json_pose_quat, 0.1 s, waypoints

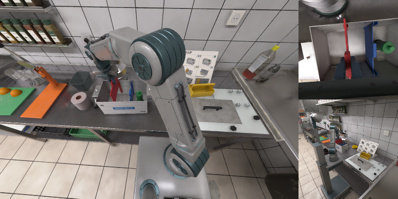R 447 409 251, 15 0 -99, 8 -100 1, 11. Base. Head 3 54. Camera -4 154 706, 58 3 -81, 5 -100 0
{"arm": {"position": [0.447, 0.409, 0.251], "rotation": [0.000, 0.996, 0.038, 0.078], "gripper": 0.011}, "base": [0.000, 0.000, 0.000], "head": [0.051, 0.948]}

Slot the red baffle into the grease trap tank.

{"arm": {"position": [0.448, 0.408, 0.196], "rotation": [0.001, 0.996, 0.038, 0.077], "gripper": 0.000}, "base": [0.001, 0.000, 0.000], "head": [0.055, 0.948]}
